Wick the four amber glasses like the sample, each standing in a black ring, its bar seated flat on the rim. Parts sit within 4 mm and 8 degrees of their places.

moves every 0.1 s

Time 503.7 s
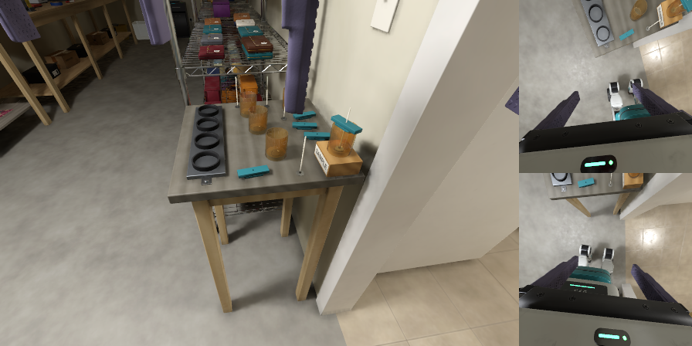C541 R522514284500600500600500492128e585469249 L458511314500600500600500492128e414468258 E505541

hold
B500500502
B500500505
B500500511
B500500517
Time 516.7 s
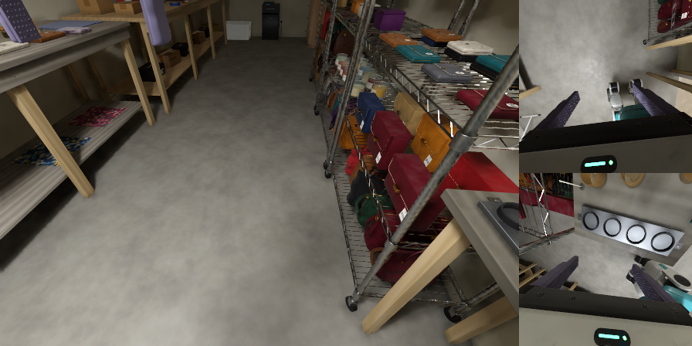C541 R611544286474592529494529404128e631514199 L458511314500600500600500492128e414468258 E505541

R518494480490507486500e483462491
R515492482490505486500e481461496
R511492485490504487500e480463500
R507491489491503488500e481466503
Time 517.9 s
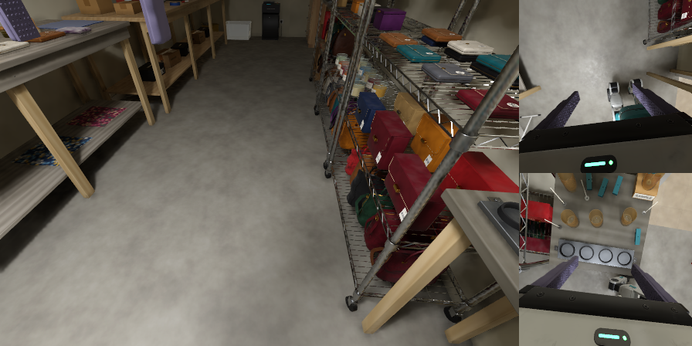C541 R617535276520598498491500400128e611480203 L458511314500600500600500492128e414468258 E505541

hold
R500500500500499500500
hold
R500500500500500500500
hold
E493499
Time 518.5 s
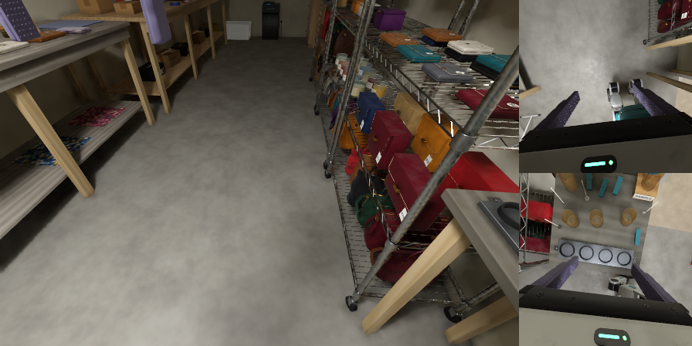C541 R617535276520598498492500400128e611480203 L458511314500600500600500492128e414468258 E505541

E472496
E442491
E409486
E382481
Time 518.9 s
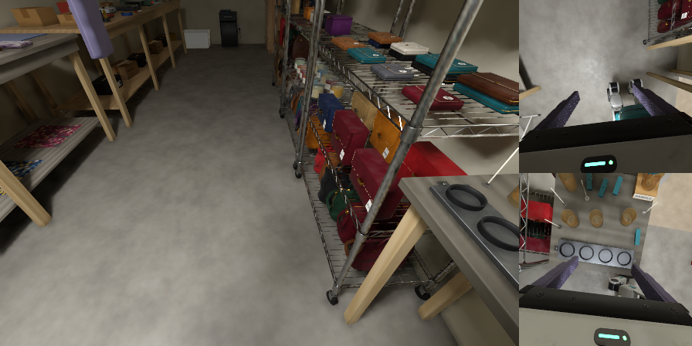C539 R605535299520598503513500401128e614480226 L442511303500600500599500513128e410469240 E493540

E363479
E357478
E362479
E379481
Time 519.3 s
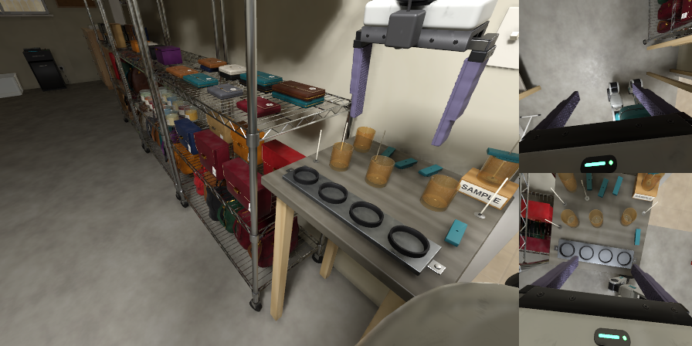C534 R546538345515598513567500426128e595482290 L409513255500600500574500567128e420471185 E458534

E407485
E442491
hold
hold
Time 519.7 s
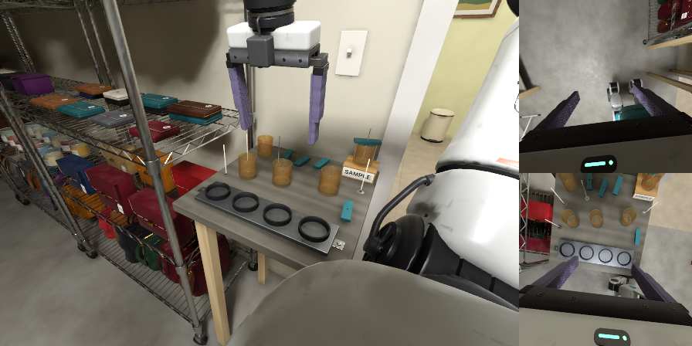C531 R506539353510598517587500451128e570484317 L405515225500600500549500587128e437472161 E440531

hold
hold
hold
hold
R500502508500500500460
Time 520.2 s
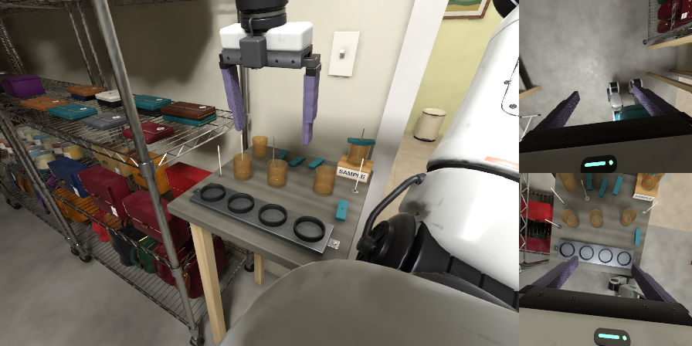C531 R504539354509598518588500452128e568484318 L405515223500600500548500588128e438472161 E439531

R499504518500500500460
R497508531501498499460
R497510542503496499500
R497512548504496499500
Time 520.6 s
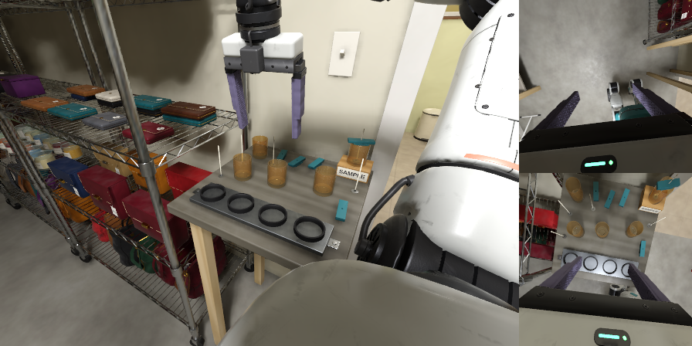C531 R503542369510598520589500455100e565486323 L405515223500600500548500588128e438472161 E439531

R496512551505495498469
R496512552505495498500e482504515
R496512553505495499500
R496512553506495499500
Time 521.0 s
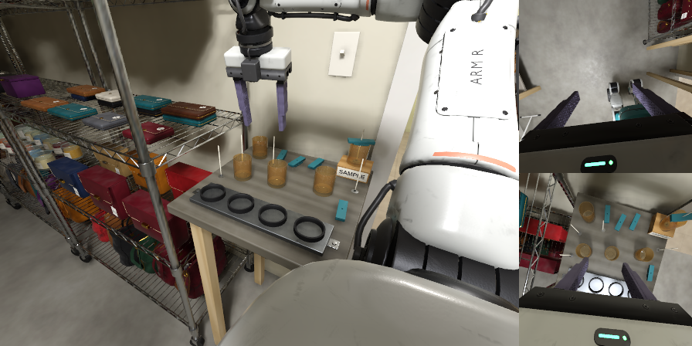C531 R501548392511596526592500462080e557489331 L405515223500600500548500588128e438472161 E439531

R495512552506495498500
R495511552505494498500
R495511553505494499500
R495513553505495499500
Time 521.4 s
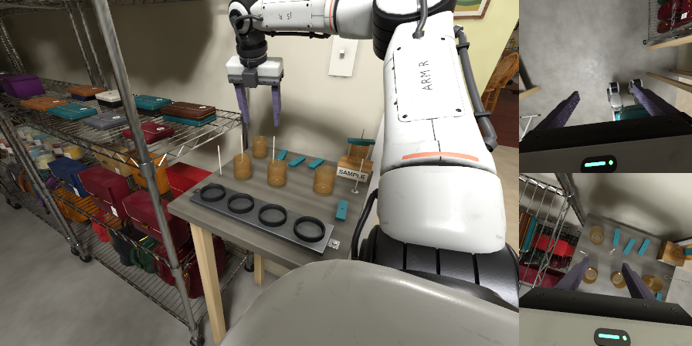C531 R499554415511594533595500469080e547494338 L405515223500600500548500588128e438472161 E439531

R496514551505495499500
R495516548505496499500
R495519542504497499500
R496517528503498500500
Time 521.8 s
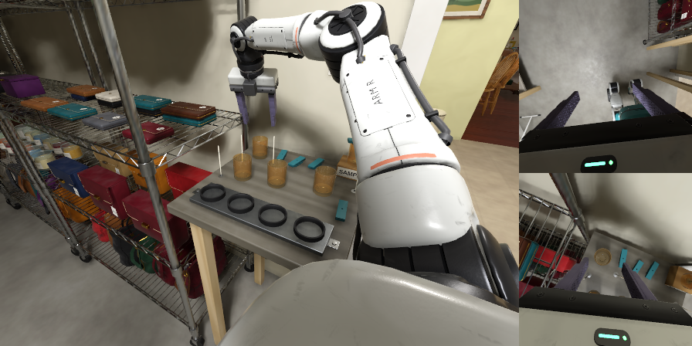C531 R498560432511592538597499474080e533502345 L405515223500600500548500588128e438472161 E439531

R498513514
R499507506
R498504502501499500500
hold
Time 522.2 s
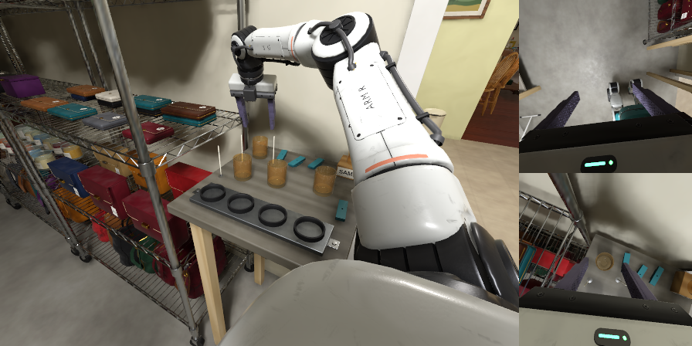C531 R497565436510591539597500475080e531504347 L405515223500600500548500588128e438472161 E439531

R500500500
hold
hold
R500507501
R501514503
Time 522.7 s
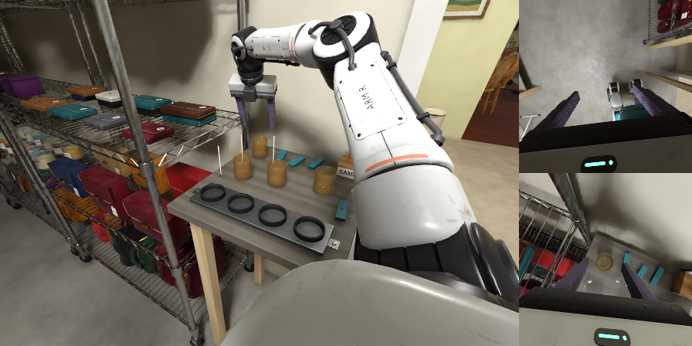C531 R497566437510591540597500475080e531505347 L405515223500600500548500588128e438472161 E439531

R502524506
R502531507
R502531507
R501525506500500501485
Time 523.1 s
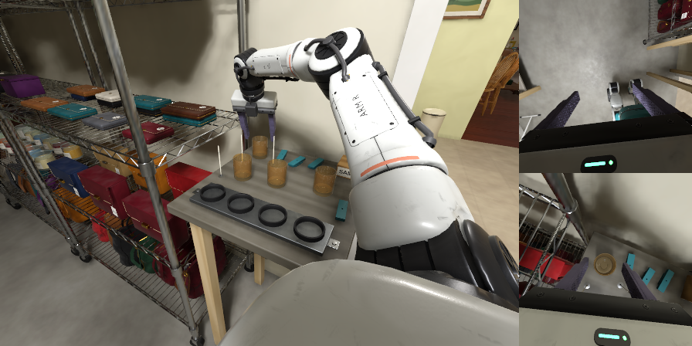C531 R498578439511591539597500475080e531510349 L405515223500600500548500588128e438472161 E439531

R501518504
R501512502
R500506501500500500500
hold
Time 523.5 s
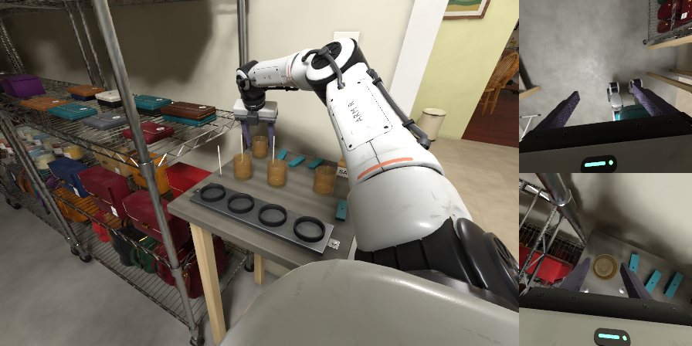C531 R499584441510591539597500475065e530512350 L405515223500600500548500588128e438472161 E439531

R499500500
R500500500500500500460
R500500500500500500460
R500500500500500500490
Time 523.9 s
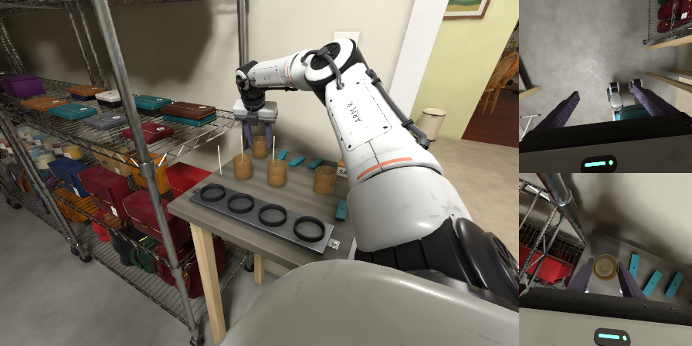C531 R499584441510591539597500475055e530512350 L405515223500600500548500588128e438472161 E439531

R500500500500500500490
R500500500500500500490
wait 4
R500491500
R500481500
R499466500500501500500
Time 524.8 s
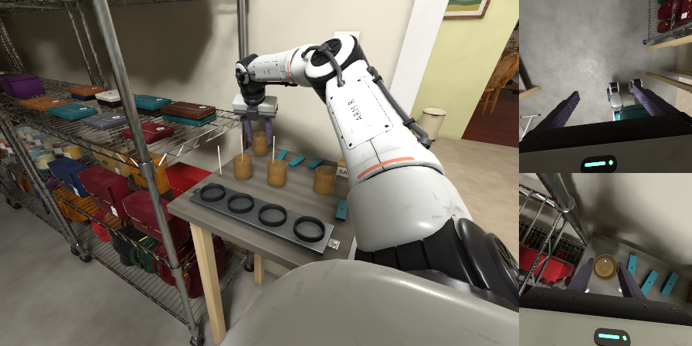C531 R499578441510592539597500475055e530511350 L405515223500600500548500588128e438472161 E439531

R499455498500502500500
R496450492500503500500
R492452484500504500500
R486462472500505499500
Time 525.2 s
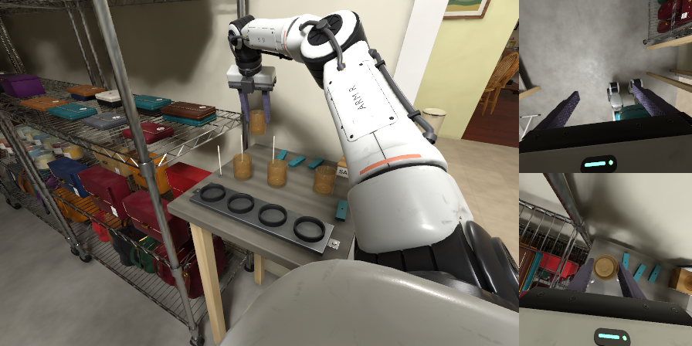C531 R496557435512592539595500470055e527504346 L405515223500600500548500588128e438472161 E439531

R481475461500505499500
R478490455500505500500
R477501452500505500500
R477507452499505500500e509488492
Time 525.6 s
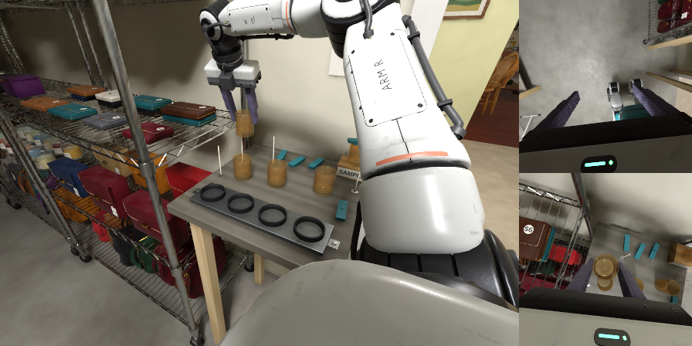C531 R486554415516591538593500463055e531493339 L405515223500600500548500588128e438472161 E439531

R476508452499505500500e506496497
R476508452499505500500e503499499
R476509452499505500500e499501501
R476511453499504501500e495503502
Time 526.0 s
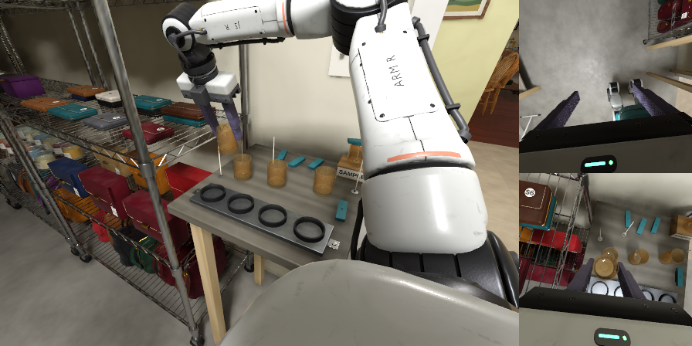C531 R476558394518591537590500456055e532491338 L405515223500600500548500588128e438472161 E439531

R477516455499504500500e492506504
R480524461499504500500e488506504
R484530469499503501500e489508505
R490526481499502501500e494512508
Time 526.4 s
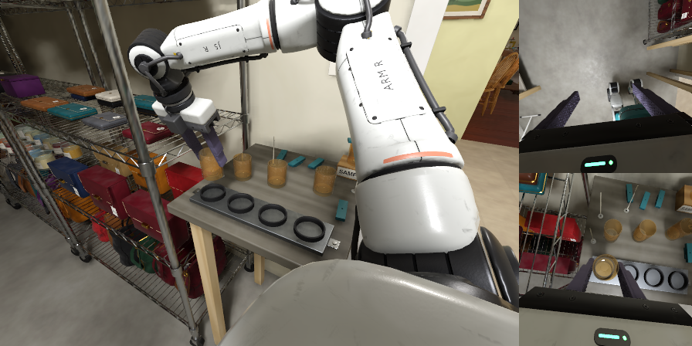C531 R468568378520591536587500451055e528494340 L405515223500600500548500588128e438472161 E439531

R496518492e497511508
R499511498
R500505500
hold
